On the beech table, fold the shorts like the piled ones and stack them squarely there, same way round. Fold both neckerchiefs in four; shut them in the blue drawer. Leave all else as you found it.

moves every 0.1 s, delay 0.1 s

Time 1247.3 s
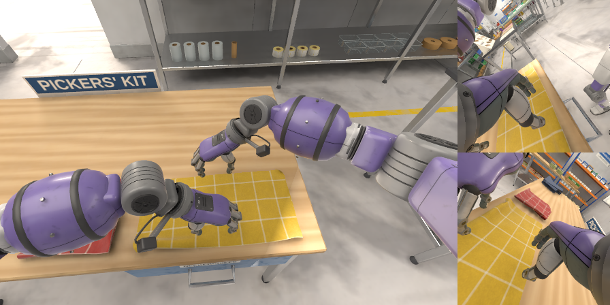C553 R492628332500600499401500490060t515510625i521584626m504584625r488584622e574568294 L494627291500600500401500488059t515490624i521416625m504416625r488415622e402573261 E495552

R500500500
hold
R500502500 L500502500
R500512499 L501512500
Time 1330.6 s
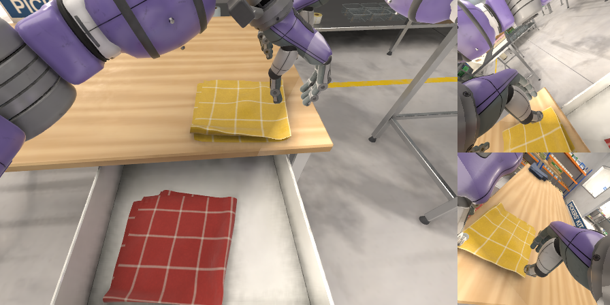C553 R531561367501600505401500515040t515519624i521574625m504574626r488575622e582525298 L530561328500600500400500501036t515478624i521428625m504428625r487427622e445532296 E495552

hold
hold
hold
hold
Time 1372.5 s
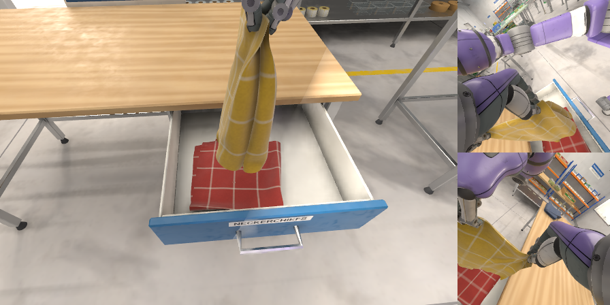C553 R509521348496600505400496494000t515540625i522552626m503546625r487548622e572510299 L512521308496600499400496492000t515467624i521454624m505451627r487453622e430512291 E495552

Rt499483500i499516500m500521501r500520500
Rt500480501i499518499m501519500
Rt500487501i500510499m501508499
Rt500496500i500503499m500502500
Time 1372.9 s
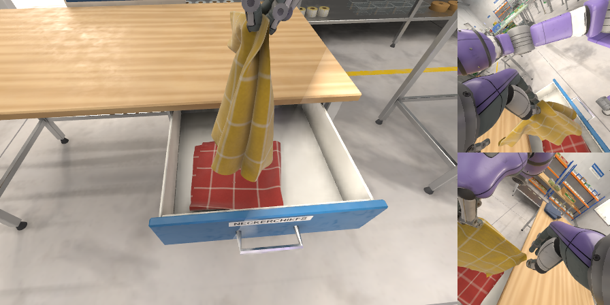C553 R509521348496600505400496494025t515528624i521567626m504568625r487568622e572510299 L512521308496600499400496492000t515467624i521454624m505451627r487453622e430512291 E495552

Ri500499500
Rt500501500
hold
hold
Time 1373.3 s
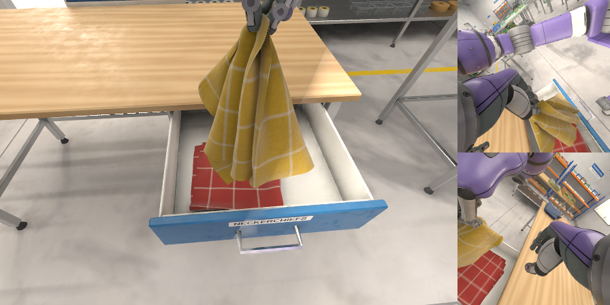C553 R509521348496600505400496494031t515524624i521570625m504570625r487570622e572510299 L512521308496600499400496492000t515467624i521454624m505451627r487453622e430512291 E495552

hold
hold
hold
hold
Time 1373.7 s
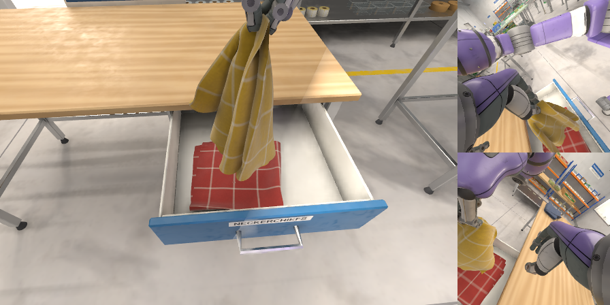C553 R509521348496600505400496494030t515524624i521570625m504570625r487570622e572510299 L512521308496600499400496492000t515467624i521454624m505451627r487453622e430512291 E495552

hold
hold
hold
hold
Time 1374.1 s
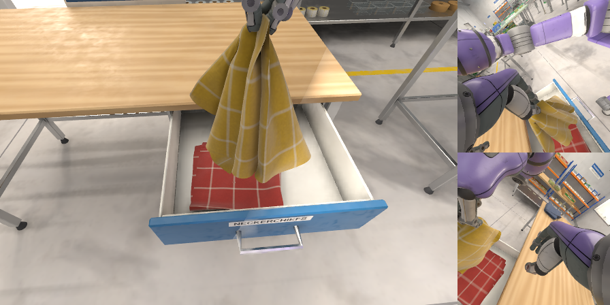C553 R509521348496600505400496494030t515524624i521569625m504570625r487570622e572510299 L512521308496600499400496492000t515467624i521454624m505451627r487453622e430512291 E495552

hold
hold
hold
hold
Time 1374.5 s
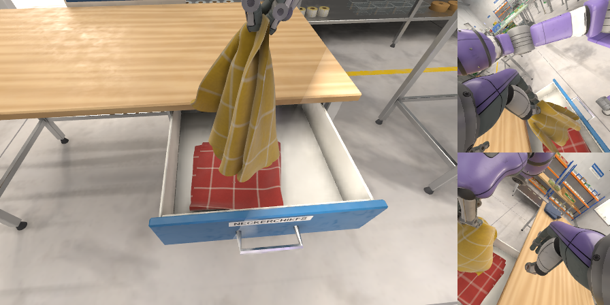C553 R509521348496600505400496494030t515524624i521569625m504570625r487570622e572510299 L512521308496600499400496492000t515467624i521454624m505451627r487453622e430512291 E495552

R505499501t500494500i500506500m500506500r500506500 L497499500
R510499502501500500500t500489500i500511500m500511500r500512500 L495498500
R514498503502500499500t500484500i500516500m500516500r500514500 L493498501
R517498503t500482500i500517500m500517500r500516500 L491498501
